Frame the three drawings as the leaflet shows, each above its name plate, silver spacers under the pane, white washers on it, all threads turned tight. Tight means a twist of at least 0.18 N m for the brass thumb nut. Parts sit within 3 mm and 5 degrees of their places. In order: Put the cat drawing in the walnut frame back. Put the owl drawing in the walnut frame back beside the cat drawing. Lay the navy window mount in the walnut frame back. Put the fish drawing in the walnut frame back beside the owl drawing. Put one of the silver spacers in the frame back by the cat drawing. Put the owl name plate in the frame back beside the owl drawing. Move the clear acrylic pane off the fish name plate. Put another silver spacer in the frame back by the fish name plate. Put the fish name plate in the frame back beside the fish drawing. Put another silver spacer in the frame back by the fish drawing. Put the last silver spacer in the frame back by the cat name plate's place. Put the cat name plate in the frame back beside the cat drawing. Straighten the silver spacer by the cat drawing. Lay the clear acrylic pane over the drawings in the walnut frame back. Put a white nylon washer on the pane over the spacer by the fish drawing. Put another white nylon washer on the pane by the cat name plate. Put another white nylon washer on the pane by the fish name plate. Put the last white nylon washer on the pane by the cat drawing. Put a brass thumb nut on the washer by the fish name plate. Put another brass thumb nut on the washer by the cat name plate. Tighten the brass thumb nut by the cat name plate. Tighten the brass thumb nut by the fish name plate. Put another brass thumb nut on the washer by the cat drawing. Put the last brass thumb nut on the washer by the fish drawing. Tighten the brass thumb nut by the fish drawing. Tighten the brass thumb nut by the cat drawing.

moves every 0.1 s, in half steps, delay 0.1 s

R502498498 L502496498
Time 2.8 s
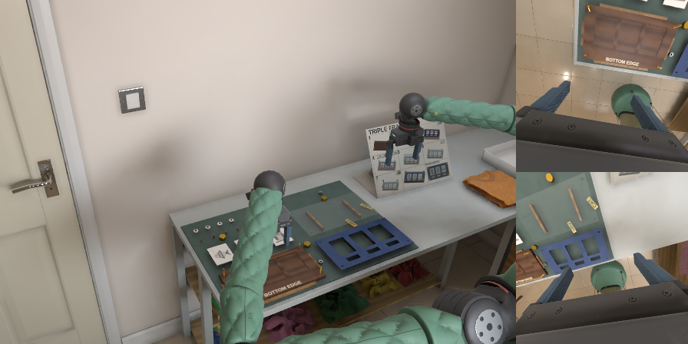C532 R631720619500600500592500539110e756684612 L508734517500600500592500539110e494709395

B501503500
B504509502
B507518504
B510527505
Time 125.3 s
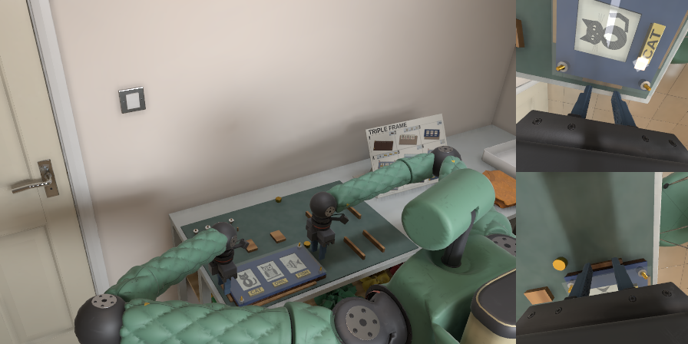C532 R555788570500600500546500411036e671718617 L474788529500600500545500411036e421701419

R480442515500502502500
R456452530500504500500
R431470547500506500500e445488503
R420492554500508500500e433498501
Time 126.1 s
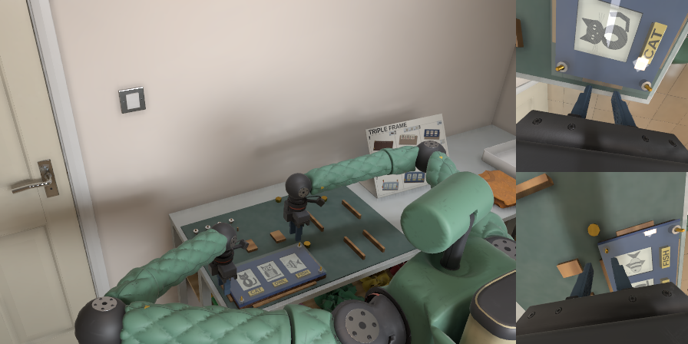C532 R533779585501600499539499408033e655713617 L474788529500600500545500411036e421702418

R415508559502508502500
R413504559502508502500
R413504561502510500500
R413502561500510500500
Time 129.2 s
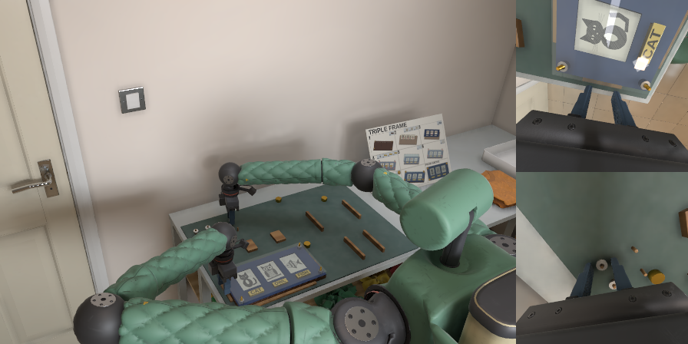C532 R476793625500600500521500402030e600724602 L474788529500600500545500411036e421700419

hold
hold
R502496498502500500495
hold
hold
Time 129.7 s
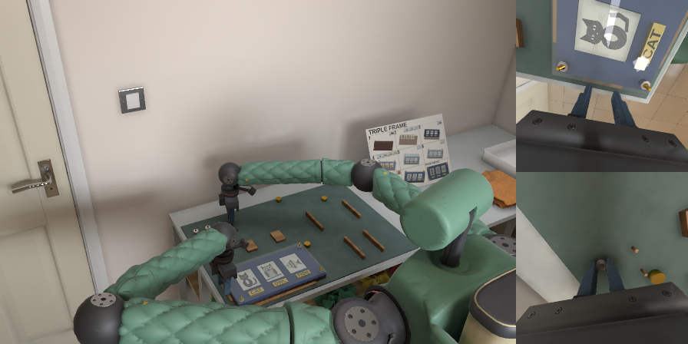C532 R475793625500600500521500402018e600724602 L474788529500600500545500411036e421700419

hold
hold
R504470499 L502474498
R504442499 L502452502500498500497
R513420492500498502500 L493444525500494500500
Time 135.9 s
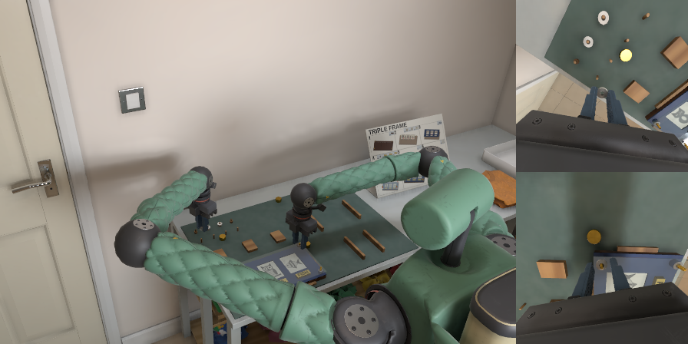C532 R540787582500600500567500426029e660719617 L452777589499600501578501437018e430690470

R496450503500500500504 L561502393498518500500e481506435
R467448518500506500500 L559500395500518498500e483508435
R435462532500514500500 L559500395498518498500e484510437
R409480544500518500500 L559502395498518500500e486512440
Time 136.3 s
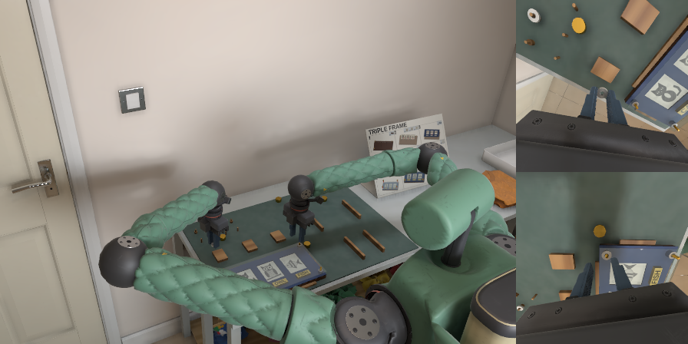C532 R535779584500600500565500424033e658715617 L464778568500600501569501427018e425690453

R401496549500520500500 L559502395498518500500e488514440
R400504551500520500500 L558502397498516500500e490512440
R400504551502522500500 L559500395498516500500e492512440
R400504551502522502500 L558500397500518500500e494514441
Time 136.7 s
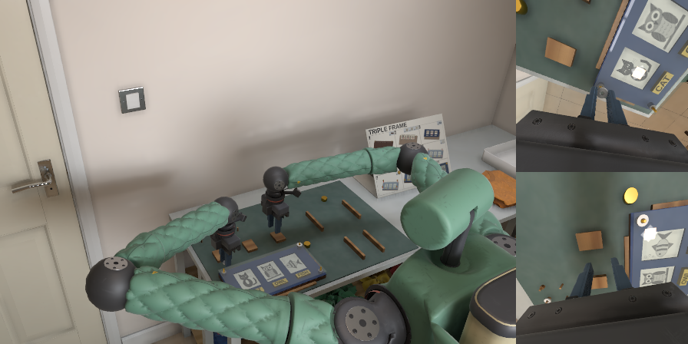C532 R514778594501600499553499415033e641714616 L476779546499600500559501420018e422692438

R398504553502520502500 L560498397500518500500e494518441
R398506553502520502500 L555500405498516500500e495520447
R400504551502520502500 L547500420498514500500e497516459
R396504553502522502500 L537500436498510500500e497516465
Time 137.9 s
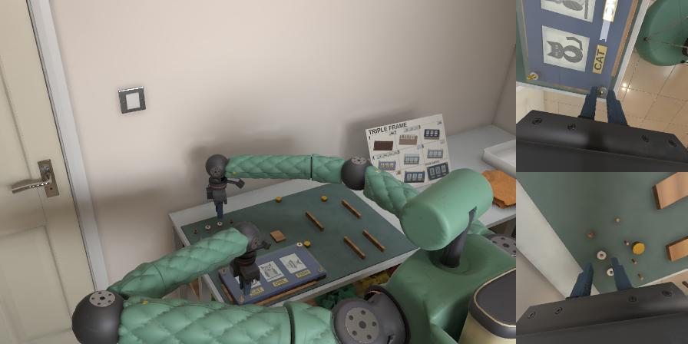C532 R465782619500600500521500402033e590718596 L491779518500600500545500411018e421696418

hold
hold
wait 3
R504496499
hold
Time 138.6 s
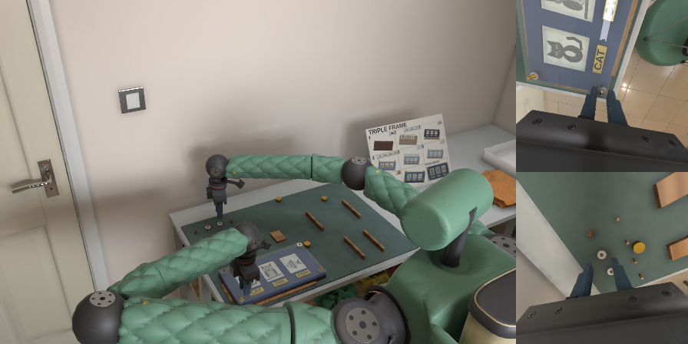C532 R464782619500600500521500402033e590718596 L491779518500600500545500411018e421696417

hold
hold
R502514498 L497504496
R502532498 L491510493
R502544498 L487514492
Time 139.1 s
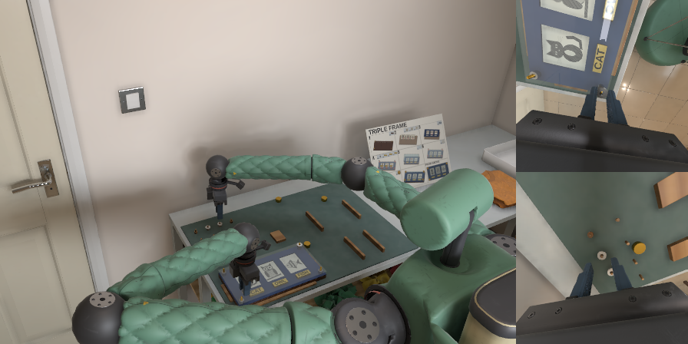C532 R465784619500600500521500402033e590719596 L491780518500600500545500411018e421697417

R502538500 L489512494
R504532501 L497510496
R504526501 L500508498
R504512499 L502508498
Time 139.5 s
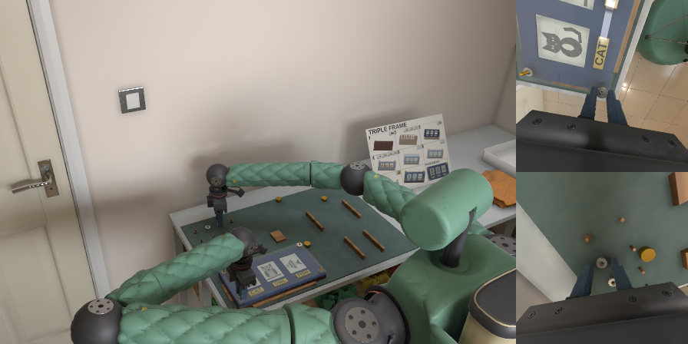C532 R465792620500600500521500402033e589723596 L489783517500600500545500411018e421699415

R502502498 L502508498
hold
hold
R504496499500500500482
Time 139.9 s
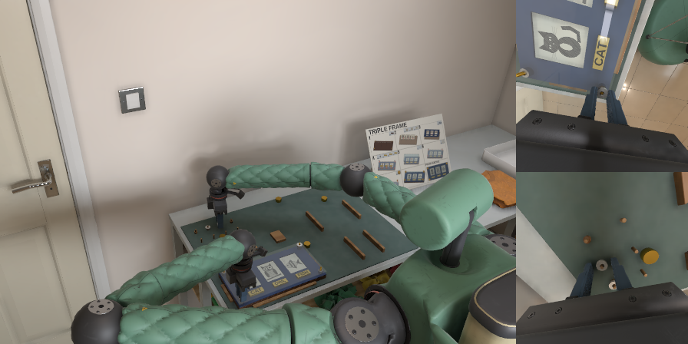C532 R465794619500600500521500402033e589724596 L489785517500600500545500411018e421700415

hold
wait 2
L502498500
hold
R502496498500500500495
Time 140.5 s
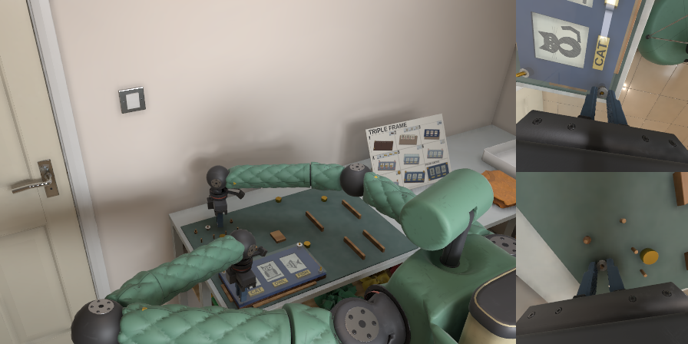C532 R465793619500600500521500402018e589724596 L489785517500600500545500411018e421700415

hold
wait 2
R502470500 L502504498
R504442499 L502510498
R513420492500498500500 L502508498
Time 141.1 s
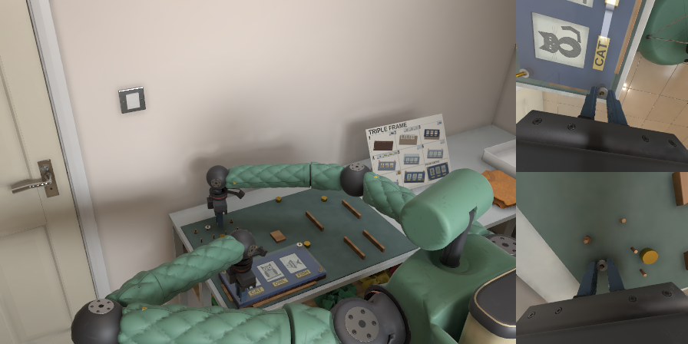C532 R465792619500600500521500402018e589724596 L489786517500600500545500411018e421700415

R527422481500496500500 L504500499500500500511
R555444463500488500500
R580474444500480500500
R594492434498476500500 L502498500
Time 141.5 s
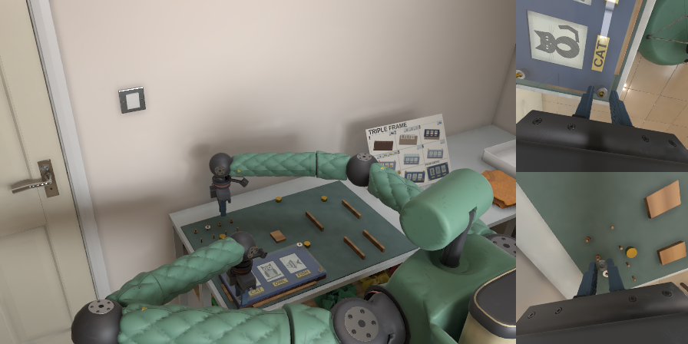C532 R470778616500600501525501403018e597716600 L489787517500600500545500411029e421700415

R596498432498476500500 L502494500
R596500430498476498500 L500474500
R596500430498478498500 L499452506500500500504e503482504
R598500429498476500500e571500524 L490446533500498500500e504472529
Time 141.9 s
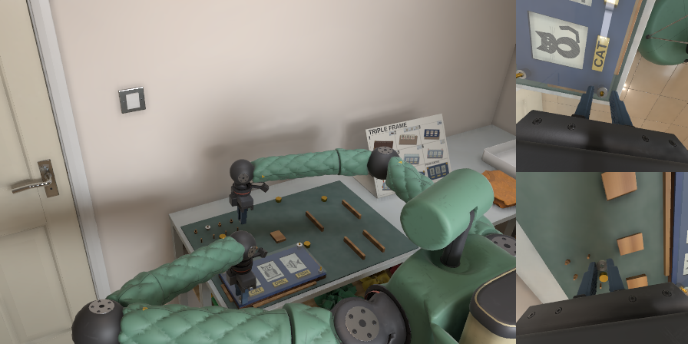C532 R489777602500600501541501409018e616715609 L489785517500600500545500411029e421700415

R598502431498476500500 L479458564500494500500e503468555
R598502432498476500500 L472480589500492500500
R598504431498476498500 L466494600500492500500
R596502432500478498500 L466502602500492500500
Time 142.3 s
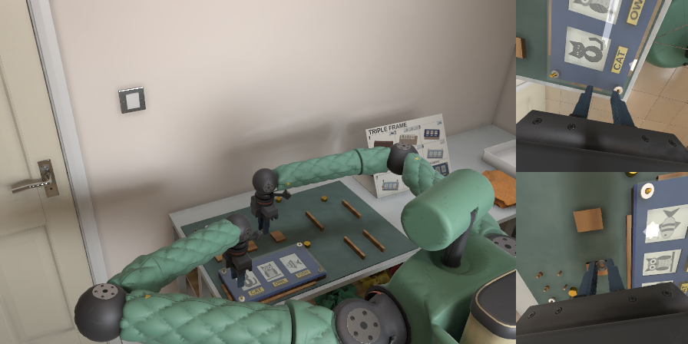C532 R510778588499600500556501417018e633713614 L485777529500600500548500413033e422694423

R596502428500478498500 L464502602500492502500e508486594
R601500427498476500500 L464502604502492502500e513486599
R598500431498476500500 L466500602502492502500e514490593
R598502432498476500500 L464500604502492500500e514498589
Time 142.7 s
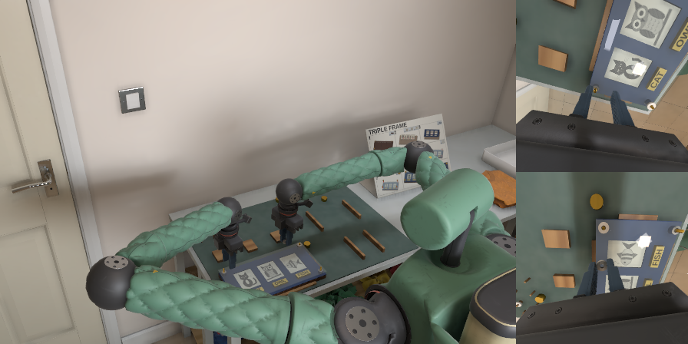C532 R529778574500600501569501427018e648713616 L477778550500600499553499415033e423691441

R596502430500478498500 L463502606502492500500e518502593
R589502435500480498500 L462504606502492500500e521506596
R578500444498482500500 L464502602500492502500e523510596
R560500458498484500500 L464502602500492502500e526510594
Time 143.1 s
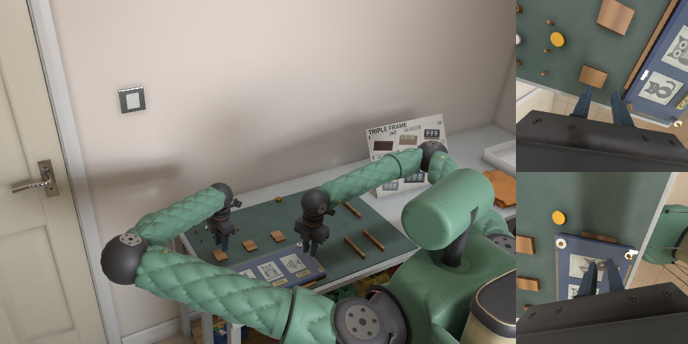C532 R548779560500600501579501439018e660713617 L469779572500600500558500419033e426690458

R545498468498490500500 L465502606502492500500e530510595
R522498483500494498500 L464502604502492500500
L464502602502492502500
R500498498500500500500 L467500592502492502500e536522590
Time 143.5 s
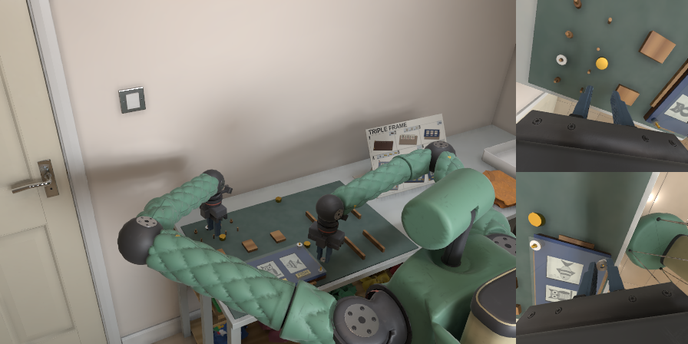C532 R558779554500600500584500445018e665713617 L461780594501600499563499422033e432691475

R502498498 L473500581502494502500e536520579
L480498560502496500500e530518565
L488498541502496500500
L493496521
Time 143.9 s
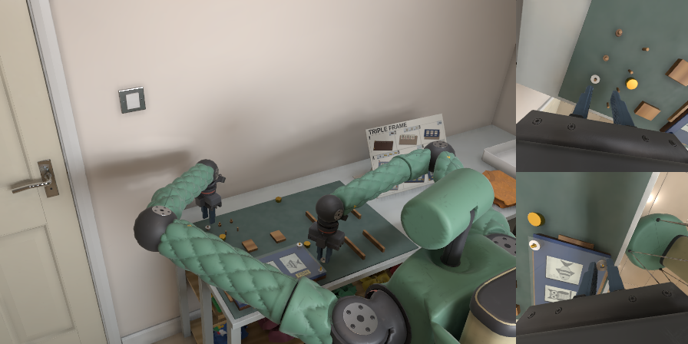C532 R558779554500600500584500446018e665713617 L455781611500600500566499425033e438694489

hold
hold
hold
hold
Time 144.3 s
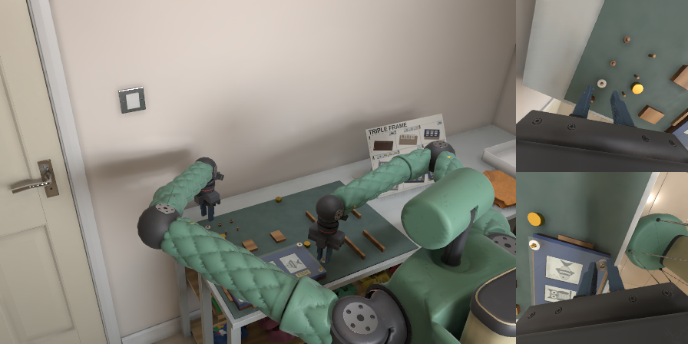C532 R558779553500600500584500445018e665713617 L454781614500600500567500426033e439694491

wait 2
R497506494 L500514498
R494512487 L500532498
R492516485 L500542498
R494514487 L500540498
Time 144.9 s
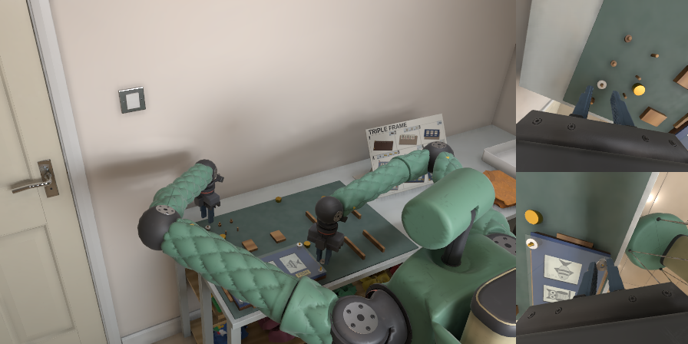C532 R557781552500600500584500446018e663714617 L454785614500600500567500426033e438696491

R497512492 L502534498500500502500
R501510496 L502526498e511520524
R502508500 L504512499
R502508500 L502500498500500500500
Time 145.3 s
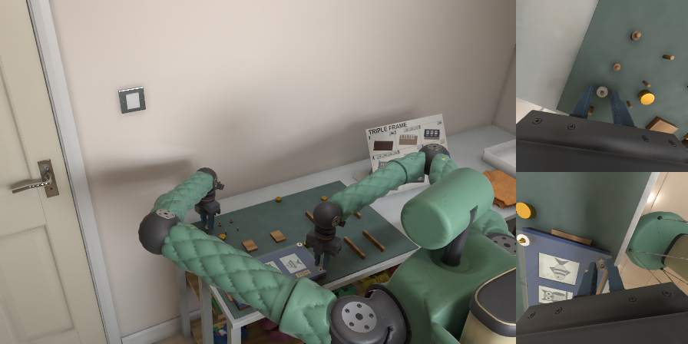C532 R556784551500600500584500445018e661716617 L454793614500600500567500426033e439700493

hold
hold
R502498498
L502496500500500500482
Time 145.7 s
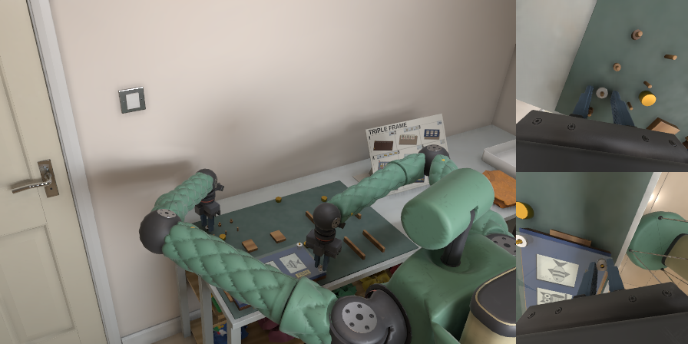C532 R556785551500600500584500445018e661717617 L453793614500600500567500426033e439700493

hold
hold
L502496498
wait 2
L502496498500500500495
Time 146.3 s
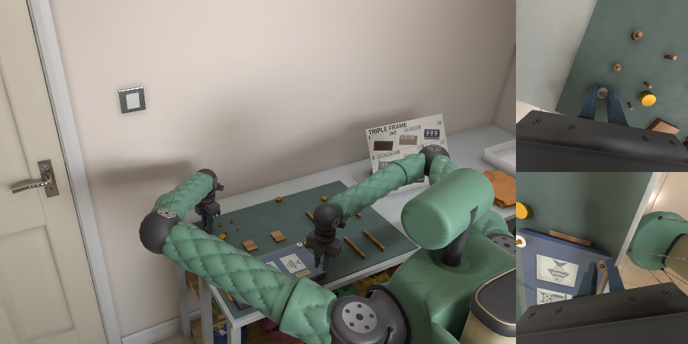C532 R556785551500600500584500445018e661717617 L453793614500600500567500426018e439700493

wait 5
R502506500 L502474500
R502512500 L502448498
R502510498 L505426493e504476501
R502500498500500500511 L509424481e501472492
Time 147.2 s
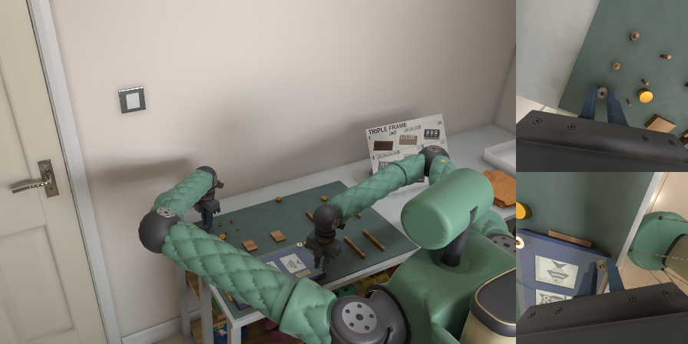C532 R556787551500600500584500445018e661718617 L453789614500600500567500426018e438698492

L518440454500506500500e490476472
L529466423500510500500e477486448
L533488404500512500500e470498437
R500494498 L536496398498512500500e472498436
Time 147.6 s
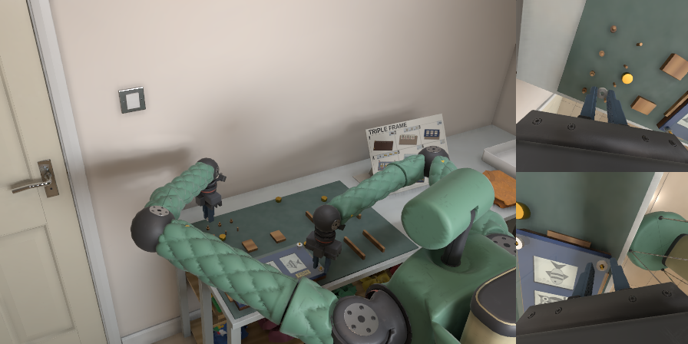C532 R556787551500600500584500446029e661719617 L457778605500600500564501423018e435691483

R502474498 L536502398498512500500e474506438
R503452506500502500509 L538502400498512500500e476506438
R507448535500510500500 L538502398498512500500e478506437
R513460566500518500500 L538502398498512500500e480506437
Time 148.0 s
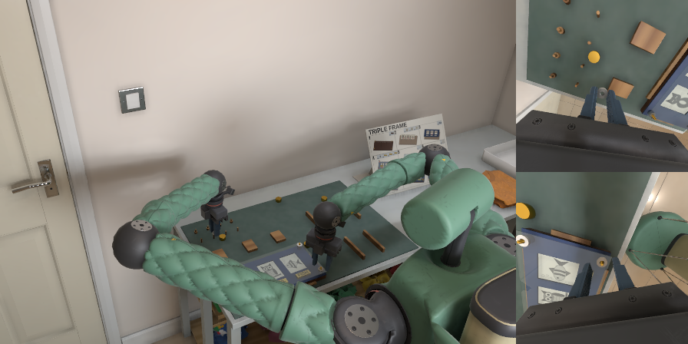C532 R556782551500600500584500445038e662716617 L464778584499600500557501418018e429690466

R517478595500524500500 L538502396500512500500e481512433
R518492605500528500500 L536500400500512500500e483512433
R520502610500530500500 L532502410498510500500e486512442
R520504610500528500500 L527500423498508500500e492510457
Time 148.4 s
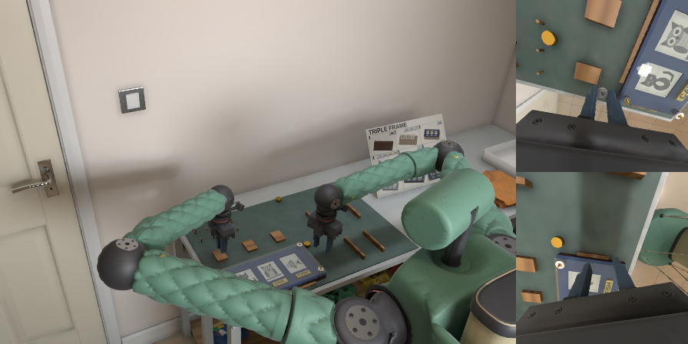C532 R558777569500600500574500432038e674713617 L471779563499600501550501413018e424690450

R520502610502528500500 L522500440498506500500e494508469
R519502612502530500500 L516500458e496508481
R518502609502530500500 L509498479500502500500
R518504609500530500500 L505498493500502500500
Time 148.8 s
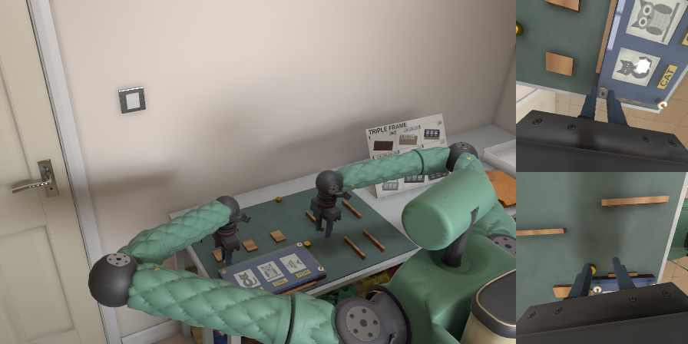C532 R562778591500600500558500419038e685714615 L476779550499600500546500411018e423691440

R520502610500530500500e519506496
R519502612502530500500e517502496 L502496500e502496514
R518502607502528500500e508502499 Le501504510
R518502607502528500500e500510500
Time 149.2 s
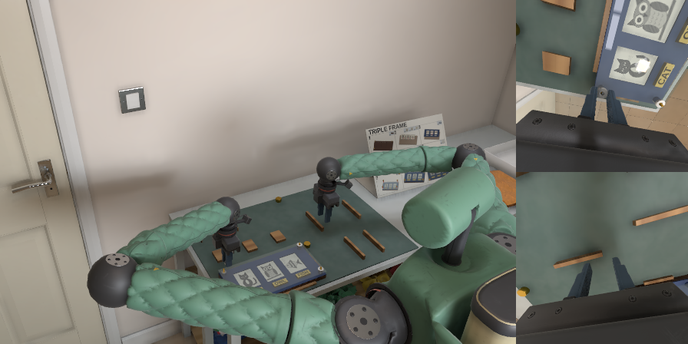C532 R565779615500600499539499408038e691714614 L476779550499600500545500411018e423691439

R518500609502530500500e500504500
R520502608502530500500
R520502610500528500500
R518500609502528500500
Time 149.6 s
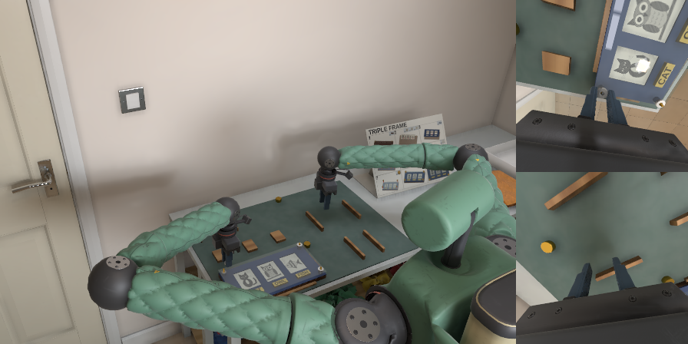C532 R569781637500600500519500402038e693715614 L476779549499600500545500411018e423693439

R517502599502526500500
R515502583502522500500
R512500564502518500500
R508500543502512500500
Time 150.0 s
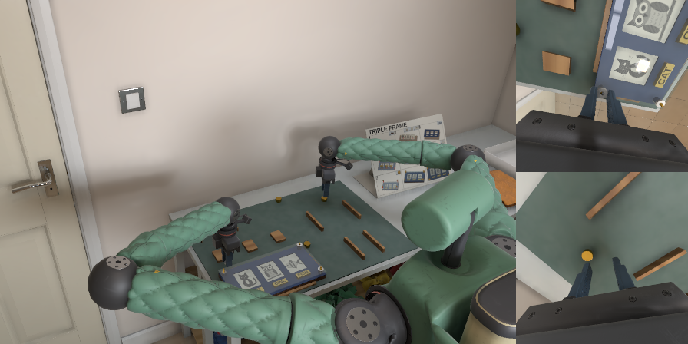C532 R572781658500600499501499400038e691716614 L476779550499600500545500411018e423692439

R503498521
R501496506500502500500
hold
hold
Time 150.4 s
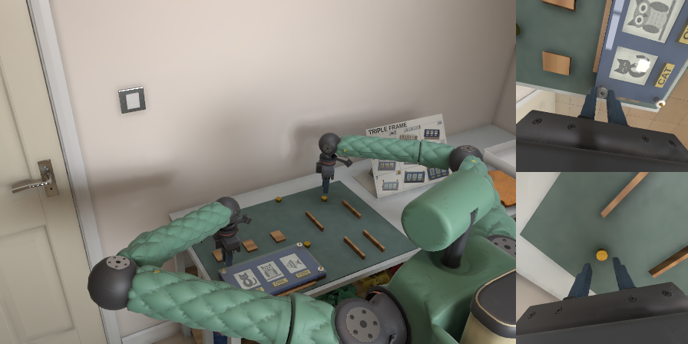C532 R573782664500600500495500400038e689716615 L476779550499600500545500411018e423692439

R502498498
hold
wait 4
R502516498 L495504495
R502534498 L489512490
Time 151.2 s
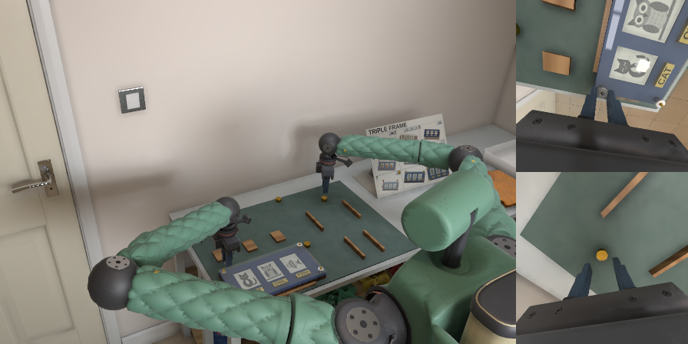C532 R573782664500600500495500400038e689716615 L476779549499600500545500411018e423692439

R502544498 L485516490
R500542498502500502500 L489512492
R501538496 L495510495
R502530498 L499510496
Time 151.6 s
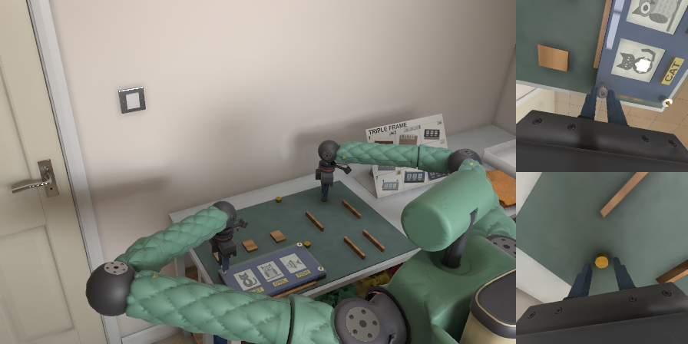C532 R573791664500600500495500400038e689720615 L473783548500600500545500411018e422694437

R502514500 L500510498
L502508498
L502504500
hold
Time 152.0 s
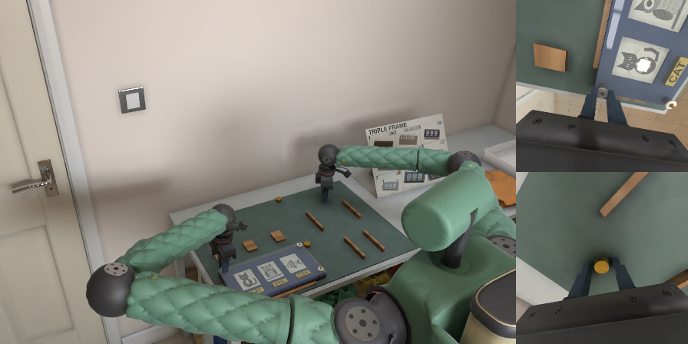C532 R573794664500600500495500400038e689722615 L473785548499600500545500411018e422696437

hold
R502498498500500500481 L502496498
hold
hold
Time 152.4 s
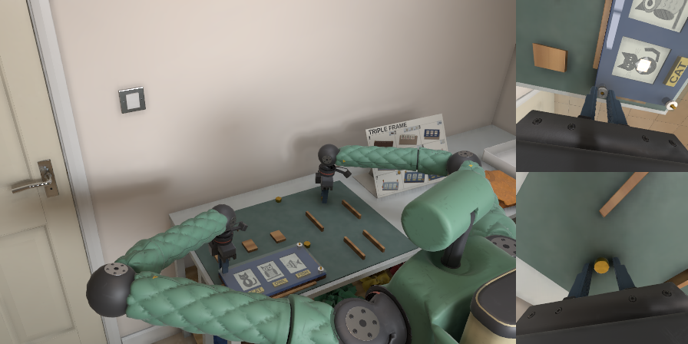C532 R573794664500600500495500400030e689722615 L473785548499600500545500411018e422696437

hold
hold
hold
R502496498500500500490
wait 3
R502470500 L502504498
R500444498 L502510498
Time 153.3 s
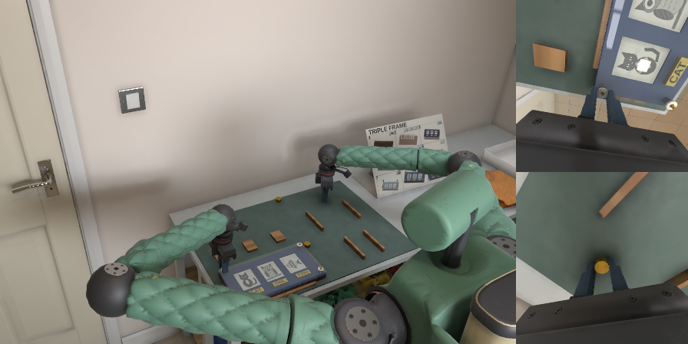C532 R573794664500600500495500400025e689722615 L473785548499600500545500411018e422696437

R499420492500498500500 L502508498
R499418478500492500500 L500502498500500500511
R496434453500462500500e498474500 Le500504512
R492466428500428500500e500488500
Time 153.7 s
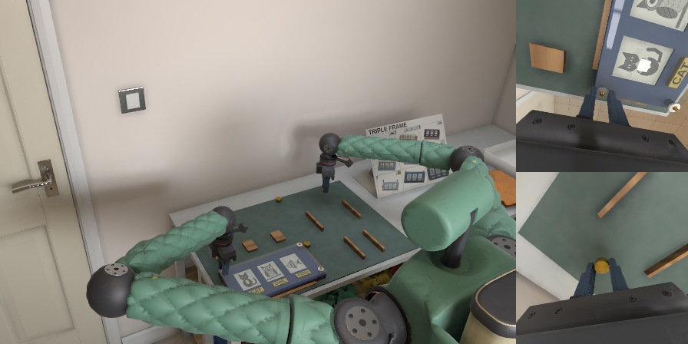C532 R572779661500600500499500400025e690717614 L473787548499600500545500411029e422696437

R489484406500408500500e500496500
R488492395498402500500 L502492500
R489496389498400500500 L502474500
R487494387498400500500 L505450505500500500509e505478511
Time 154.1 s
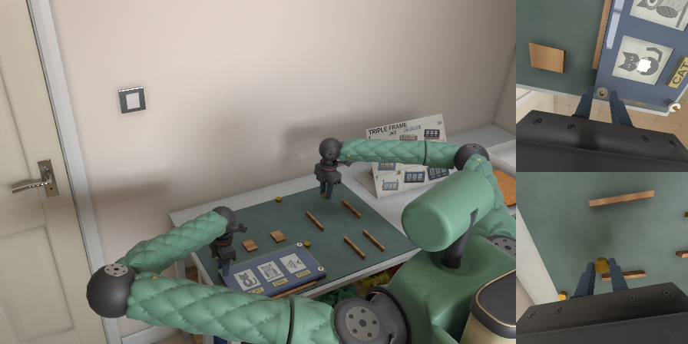C532 R570776642500600500561500421025e693714614 L473787548500600500545500411029e422697437

R487494387500400500500 L518446531500498500500
R487496389500400500500e483502504 L530456561500496500500
R485496389498398500500e479502505 L541476586500494500500
R485496389498398500500e475502505 L545494597500494500500
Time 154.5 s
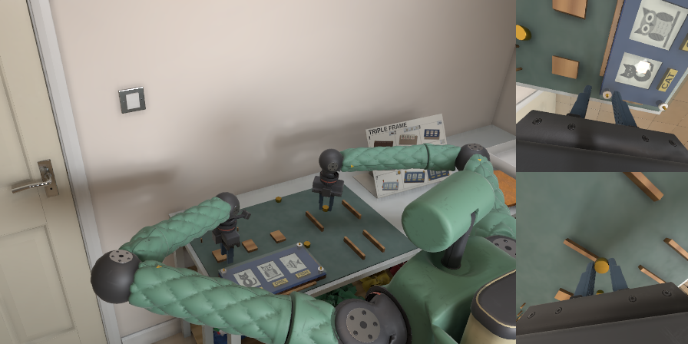C532 R567776619500600501598500481025e694714614 L477777556500600500547500412038e423691443

R487496387498398500500e471502506 L547502599500494500500e530494621
R487496387500400500500e467504508 L549502599500494500500e536494624
R485490389500400500500e460500509 L547496599502494500500e539492618
R487498387500400500500e457508508 L547506597502492500500e543506615
